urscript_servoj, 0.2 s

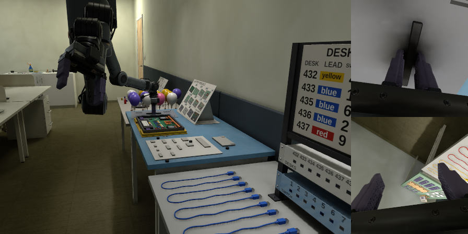R joints -6 6 94 134 4 -98 -44, -14 -706 389, -10 -67 -74, 75 43 -49, 94. L joints 14 16 39 60 -18 -81 -29, 417 573 16, 0 0 -100, 10 99 0, 23. Torso joints 624. Base. Camera 38 -1383 490, 27 93 -25, 96 -27 1
servoj([-0.1024, 0.1062, 1.6322, 2.3399, 0.0698, -1.7165, -0.7601]) # right
rq_move(0) # right
servoj([0.2480, 0.2755, 0.6810, 1.0501, -0.3227, -1.4059, -0.5102]) # left
rq_move(194) # left
set_torso([0.624])
set_base([0.000, 0.000, 0.0000])

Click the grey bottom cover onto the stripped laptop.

rq_move(234) # left
